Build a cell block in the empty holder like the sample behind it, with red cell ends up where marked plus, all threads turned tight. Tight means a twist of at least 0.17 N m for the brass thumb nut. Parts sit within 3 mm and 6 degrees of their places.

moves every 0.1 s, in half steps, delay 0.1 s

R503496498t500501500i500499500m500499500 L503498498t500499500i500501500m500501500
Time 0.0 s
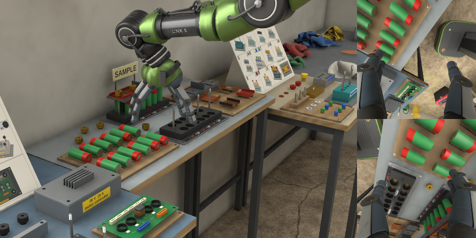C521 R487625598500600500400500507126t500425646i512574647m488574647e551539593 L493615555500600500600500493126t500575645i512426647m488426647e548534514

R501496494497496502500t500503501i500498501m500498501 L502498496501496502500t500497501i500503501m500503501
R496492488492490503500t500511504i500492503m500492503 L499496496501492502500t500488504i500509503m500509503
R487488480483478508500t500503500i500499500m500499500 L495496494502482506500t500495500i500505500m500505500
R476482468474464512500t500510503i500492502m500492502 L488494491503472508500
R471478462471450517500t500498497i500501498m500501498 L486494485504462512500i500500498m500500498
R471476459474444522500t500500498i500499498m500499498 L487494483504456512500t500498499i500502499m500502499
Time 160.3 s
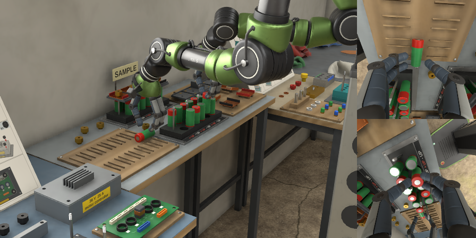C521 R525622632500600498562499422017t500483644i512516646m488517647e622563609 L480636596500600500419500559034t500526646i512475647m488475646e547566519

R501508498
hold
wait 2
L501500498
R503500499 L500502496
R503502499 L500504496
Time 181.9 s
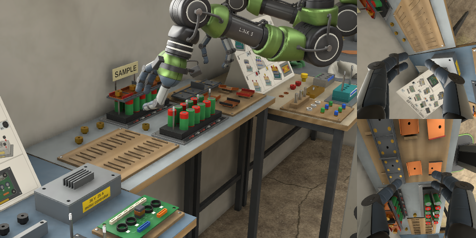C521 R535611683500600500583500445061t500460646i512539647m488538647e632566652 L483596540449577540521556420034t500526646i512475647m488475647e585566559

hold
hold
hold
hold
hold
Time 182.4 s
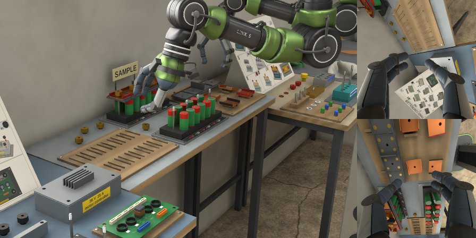C521 R534611681500600500583500445061t500460646i512539647m488538647e632566652 L482596539450577540521556420034t500526646i512475647m488475647e585566559

hold
hold
hold
hold
hold
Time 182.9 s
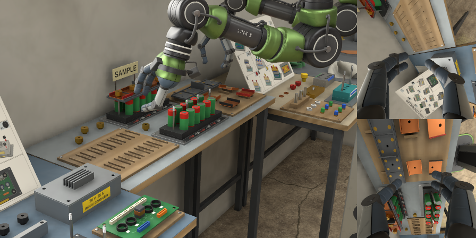C521 R534611682500600500583500445061t500460646i512539647m488538647e632566652 L482596539450577540521556420034t500526646i512475647m488475647e585566559

hold
R499504506t500497500i500503500m500504500
R493512514t500496500
R482526529t500494500i500505500m500506500
R476538542t500496500
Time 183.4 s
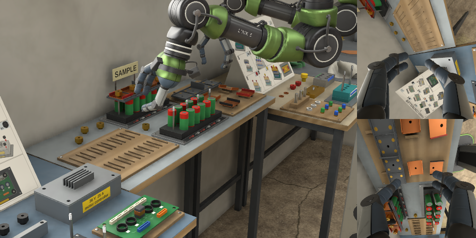C521 R533612683500600500583500445067t500458646i512541647m488541647e632566652 L482596539450577540521556420034t500526646i512475647m488475647e585566559

R470546552t500495500i500505500m500505500
R468550556t500496500i500504500
R467552557t500494500i500506500m500506500
R468552560t500496500
R469552558t500496500i500504500
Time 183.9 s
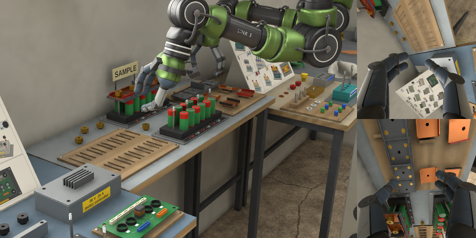C521 R526622694500600500583500445081t500450646i512548647m488548647e624566655 L482596539450577540521556420034t500526646i512475647m488475647e585566559

R473552551t500498500
R479550539
R487546525
R494534515
R500522504
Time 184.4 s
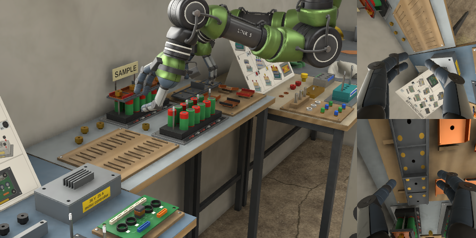C521 R521632703500600500583500445085t500448646i512551647m488550647e615565659 L482596539450577540521556420034t500526646i512475647m488475647e585566559

hold
hold
hold
R500502500
R500508500
R500516500
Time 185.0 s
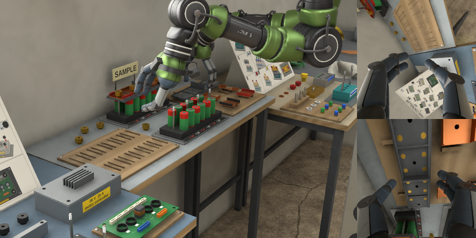C521 R521635703500600500583500445085t500448646i512551647m488550647e614565660 L482596539450577540521556420034t500526646i512475647m488475647e585566559

R500522500
R500526500
R500528500
R502522501
R503516499
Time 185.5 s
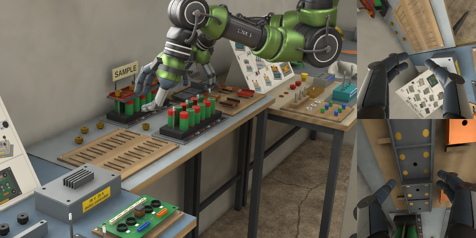C521 R521640703500600500583500445085t500448646i512551647m488550647e613564660 L482596539450577540521556420034t500526646i512475647m488475647e585566559

R503508499
R503504499
hold
Rt500504500i500497500m500497500
Ri500496500
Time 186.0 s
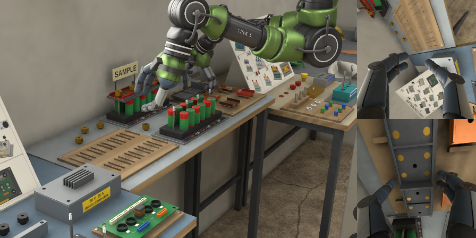C521 R521642703500600500583500445085t500448646i512551647m488550647e612564660 L482596539450577540521556420034t500526646i512475647m488475647e585566559

Rt500504500
Rt500504500i500496500m500496500
Rt500504500i500496500
Rt500505500i500496500m500496500
Rt500505500i500496500m500496500
Rt500499500i500496500m500496500
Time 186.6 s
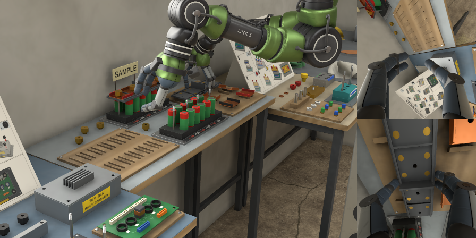C521 R521642703500600500583500445072t500455646i512544647m488544647e612564660 L482596539450577540521556420034t500526646i512475647m488475647e585566559

Rt500501500i500500499m500500499
Rt500508499i500495499m500495499
Rt500518498i500490499m500490499
Rt500522496i500484498m500485498
Rt500520497m500484499
R502488501t500521496i500482498m500482498
R503476499
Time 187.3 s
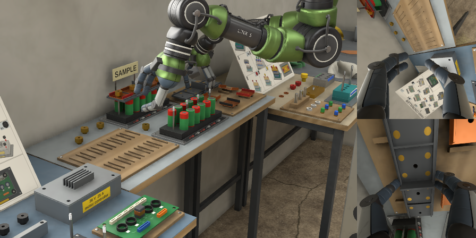C521 R521642703500600500583500445068t500458645i512544646m488543647e612564660 L482596539450577540521556420034t500526646i512475647m488475647e585566559

R507456490500502500500
R512438477501502498500
R519422460
R521414443502502496500
R522420424502502496500
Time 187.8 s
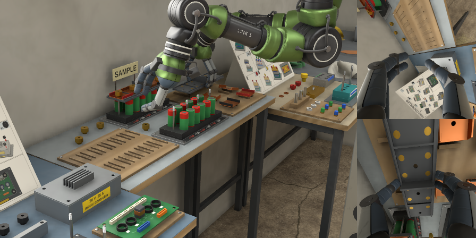C521 R522633701500600501583500444068t500458645i512544646m488543647e616565658 L482596539450577540521556420034t500526646i512475647m488475647e585566559

R516430409
R505448396499500497500
R494462388
R479472385
R468480386498498499500
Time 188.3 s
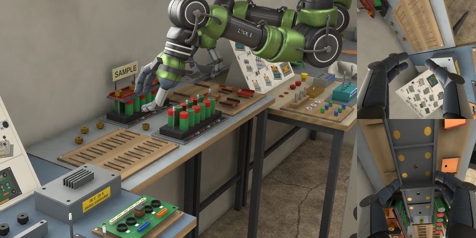C521 R524620682502600502582499443068t500458645i512544646m488543647e622566654 L482596539450577540521556420034t500526646i512475647m488475647e585566559

R458486387
R452492389497498501500
R449496392
R443498393
R441498394498500504500
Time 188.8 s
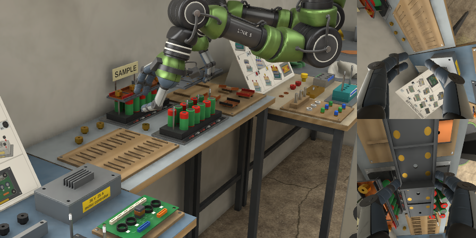C521 R515617658502600501583499444068t500458645i512544646m488543647e615565652 L482596539450577540521556420034t500526646i512475647m488475647e585566559

R441498397
R447500407498500504500
R457500423
R473502448
R486504470
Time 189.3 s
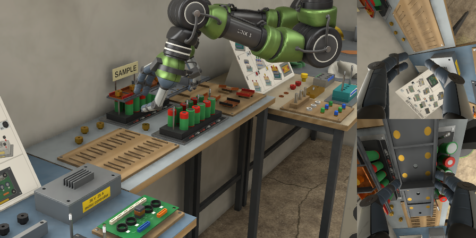C521 R503618637501600500583499444068t500458645i512544646m488543647e602562647 L482596539450577540521556420034t500526646i512475647m488475647e585566559

R497504489499500502500
R501504498
hold
hold
hold
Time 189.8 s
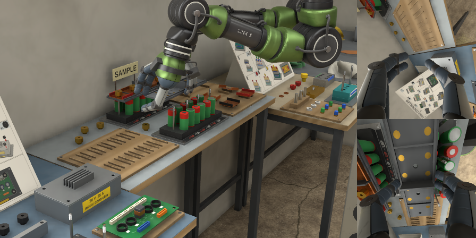C521 R501619634500600500583500444068t500458645i512544646m488543647e600561645 L482596539450577540521556420034t500526646i512475647m488475647e585566559

hold
hold
hold
R504496502
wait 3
R509498496
R517498489
R532500478
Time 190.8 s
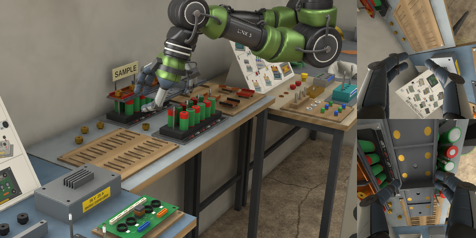C521 R501619634500600500583500444068t500458645i512544646m488543647e600561645 L482596539450577540521556420034t500526646i512475647m488475647e585566559

R545500470498498499500
R553502464
R554500463
R544502471
R532502478
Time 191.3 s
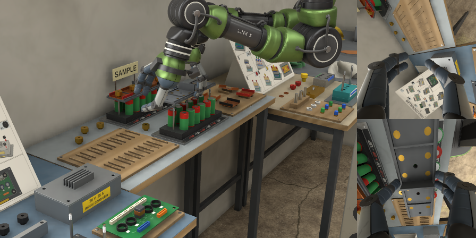C521 R510619628500600499584499445068t500458645i512544646m488543647e606563645 L482596539450577540521556420034t500526646i512475647m488475647e585566559

R519504490
hold
hold
R503500499
hold
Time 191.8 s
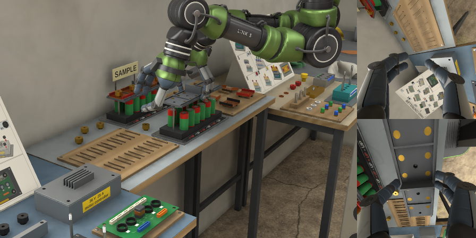C521 R513620625501600499584499445068t500458645i512544646m488543647e609564645 L482596539450577540521556420034t500526646i512475647m488475647e585566559

hold
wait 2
R502498501501500498500
R502500501
R502504501
R504508502
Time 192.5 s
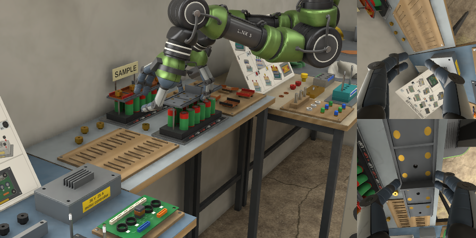C521 R513620625501600500584499445068t500458645i512544646m488543647e609563645 L482596539450577540521556420034t500526646i512475647m488475647e585566559

R504510502
R504510502
R502510501
R502510501
R503510499
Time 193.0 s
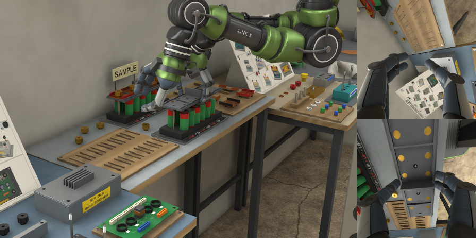C521 R513623625502600500584498445068t500458645i512544646m488543647e608563645 L482596539450577540521556420034t500526646i512475647m488475647e585566559

R504510500
R503510499
R502510501
R502510501
R502510501t500515498i500486499m500486499
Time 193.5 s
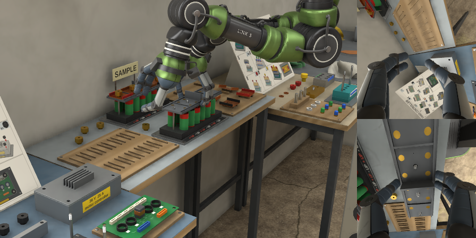C521 R513625624502600500584498445068t500458645i512544646m488543647e608563645 L482596539450577540521556420034t500526646i512475647m488475647e585566559

R504508502t500505500i500495500m500495500
Rt500499500i500501500m500501500
Rt500498500i500502500m500502500
Rt500497500i500503500m500503500
Rt500496500i500504500m500504500
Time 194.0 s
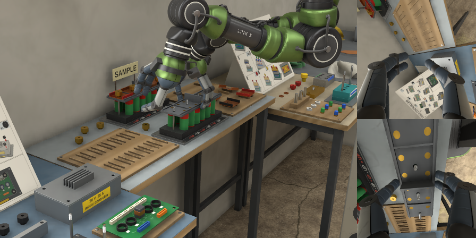C521 R513627625502600500584499445072t500456645i512545646m488545647e608563645 L482596539450577540521556420034t500526646i512475647m488475647e585566559

Rt500493500i500506500m500506500
Rt500495500i500503500m500503500
hold
hold
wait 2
R502490501
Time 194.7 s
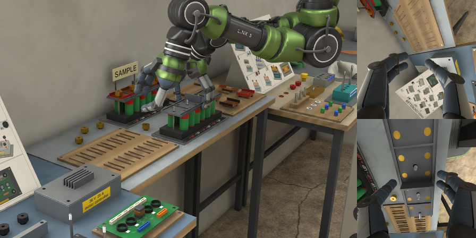C521 R514627625502600500584499445083t500449645i512550647m488550647e608563645 L482596539450577540521556420034t500526646i512475647m488475647e585566559

R502478501
R502456501498502499500
R504440502498504499500t500500501i500499500m500499500
R507432508493516501500
R513440514488528501500t500502500
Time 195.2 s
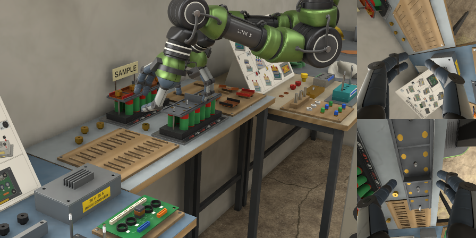C521 R513620625502600499583498444083t500449645i512550647m488550647e608563645 L482596539450577540521556420034t500526646i512475647m488475647e585566559

R518460521483544502500t500501500i500499500m500499500
R522480527478556502500t500499500
R524494531476566503500t500501500i500499500m500499500
R527498530475570505500t500501500
R525500529476570503500t500505500i500497500m500497500
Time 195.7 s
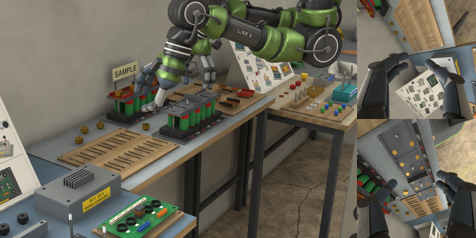C521 R517614629497599485558489419082t500450646i512549647m488549647e611564647 L482596539450577540521556420034t500526646i512475647m488475647e585566559

R526500527476570503500t500501500i500499500m500499500
R524500526476570503500i500499500m500499500
R526500527476570503500t500499500
R526500527476572503500
R526498527477574501500t500501500i500499500m500499500
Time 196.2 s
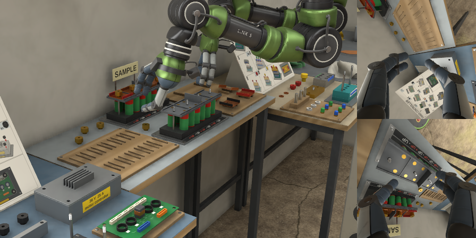C521 R521614635483595472512474404078t500452646i512547647m488547647e617565650 L482596539450577540521556420034t500526646i512475647m488475647e585566559

R526498527477574501500
R524498526478572502500
R524500526478572502500i500499500
R526500527478572502500
R526500527478572500500i500499500m500499500
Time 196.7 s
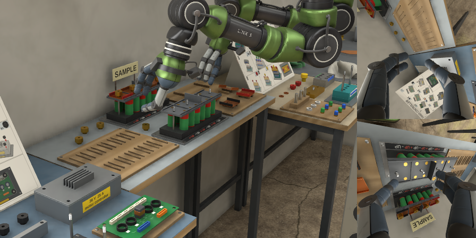C521 R526613640466589471463458417077t500453646i512547646m488547647e623566652 L482596539450577540521556420034t500526646i512475647m488475647e585566559

R526500527478572500500
R526500527478572500500t500504500i500497500m500497500
R526502527479572500500t500500499i500499500m500499500
R524500526480572499500t500504500i500496500m500496500
R525500525480572499500t500499500i500499500m500499500
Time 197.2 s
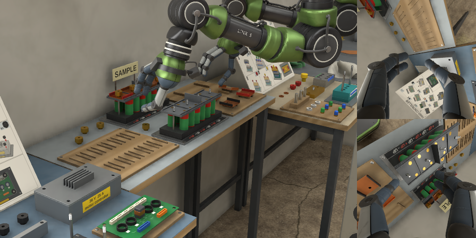C521 R530614645453585478431448450073t500455645i512545646m488545647e630566653 L482596539450577540521556420034t500526646i512475647m488475647e585566559

R523498526479572498500t500500501
R524498526480572496500t500499500
R524498528480572496500
R524500526480574494500i500499500m500499500
R523500526480572494500t500501500i500500501m500499500
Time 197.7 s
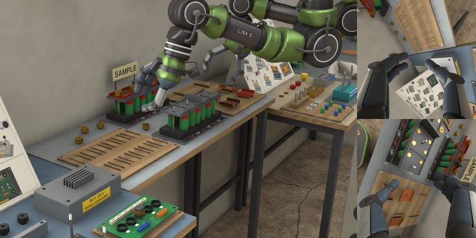C521 R535614652446584494416447504072t500455646i512544646m488544647e635566653 L482596539450577540521556420034t500526646i512475647m488475647e585566559

R521500525480572494500i500499500
R521502525480572491500
R520504526480572491500
R519508524479572489500t500501500
R519510524479570489500
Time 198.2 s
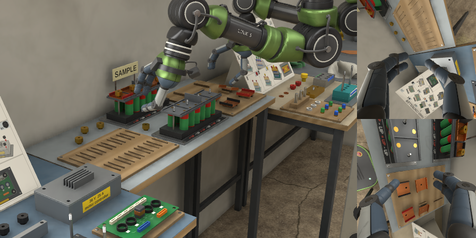C521 R539614658452587509429455554071t500455646i512542647m488543647e639566652 L482596539450577540521556420034t500526646i512475647m488475647e585566559

R518516521479572489500t500501500m500499500
R521520520480572487500i500499500
R520524517478572486500t500504500i500497500m500497500
R520526517478572486500t500501500i500499500m500499500
R517526516478572486500t500504500i500497500m500497500
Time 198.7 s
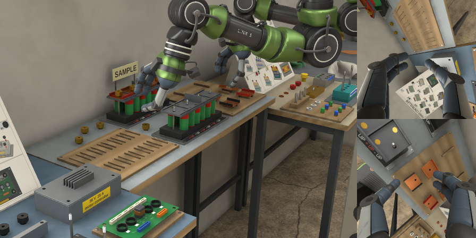C521 R543618662467593516464472589067t500458646i512541647m488542647e639566651 L482596539450577540521556420034t500526646i512475647m488475647e585566559

R517526516478570486500t500499500i500501500m500499500
R514526516478570486500t500499500i500501500
R512528515478570486500t500499500i500501500
R510528515478570486500
R511526513479570484500i500499500
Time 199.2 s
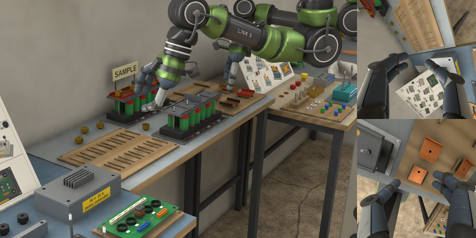C521 R546624665484598514507487599066t500458646i512541647m488540647e639566650 L482596539450577540521556420034t500526646i512475647m488475647e585566559

R511528513479568484500
R511530510478562486500
R509534509483550489500
R506534506488534493500
R505530503495518497500
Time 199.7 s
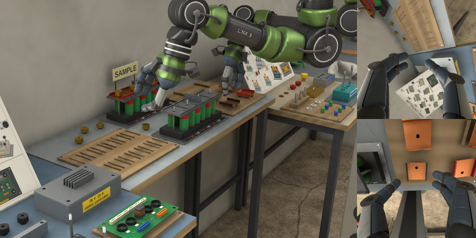C521 R548631668499600501553499585066t500458646i512541647m488540647e638566650 L482596539450577540521556420034t500526646i512475647m488475647e585566559

R504520502498508499500
hold
R503504499
hold
hold
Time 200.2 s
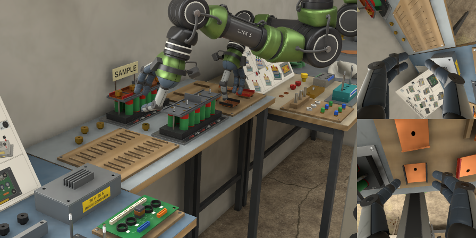C521 R548634668500600500558500582066t500458646i512541647m488540647e637566650 L482596539450577540521556420034t500526646i512475647m488475647e585566559

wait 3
R502504501
R500510500500498500500
R500522500
R500530500501498503500
R500530500
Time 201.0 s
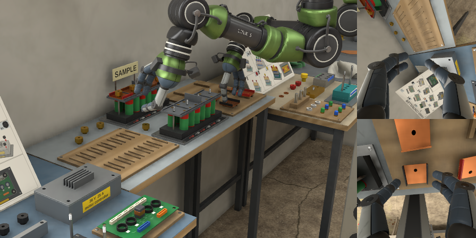C521 R548637668501600500557500582066t500458646i512541647m488540647e637566650 L482596539450577540521556420034t500526646i512475647m488475647e585566559

R500524500t500504500i500496500m500496500
R500514500500500500500t500505500i500495500m500495500
Rt500505500i500495500m500495500
Rt500505500i500495500m500495500
Rt500505500i500495500m500495500
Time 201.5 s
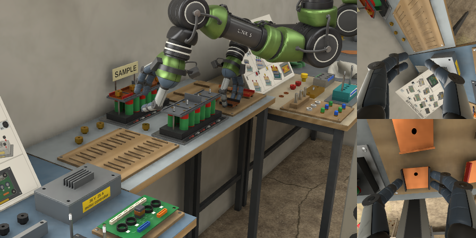C521 R548641668500600500557500582057t500462646i512536647m488536647e636566650 L482596539450577540521556420034t500526646i512475647m488475647e585566559

Rt500505500i500495500m500495500
Rt500502500i500499500m500499500
Rt500506499i500496499m500496499
Rt500510498i500493499m500493499
Rt500511498
R502498501t500511498i500491499m500491499
R503488499
R503478499502498501500
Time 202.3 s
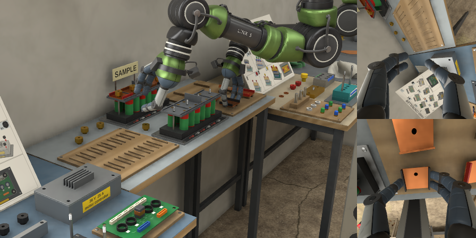C521 R548641668500600500557500582052t500465645i512534647m488534647e636566650 L482596539450577540521556420034t500526646i512475647m488475647e585566559

R503466499504488502500m500491498
R501460498506476506500
R500462496511460508500
R497468492517446511500
R498476490520434513500
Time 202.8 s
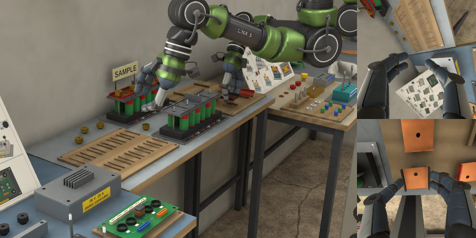C521 R548635668497600503547499588051t500465645i512534647m488534647e637566650 L482596539450577540521556420034t500526646i512475647m488475647e585566559

R497478489522428514500
R497480489522428514500
R497480489520430513500
R496480491521430511500
R496480491521428511500
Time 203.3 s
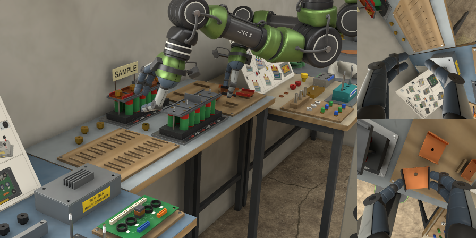C521 R546630666483598514500486599051t500465645i512534647m488534647e638566650 L482596539450577540521556420034t500526646i512475647m488475647e585566559

R496480491521428511500
R497480489519428510500
R497480489519426510500
R494480490519426510500
R494480490519428510500
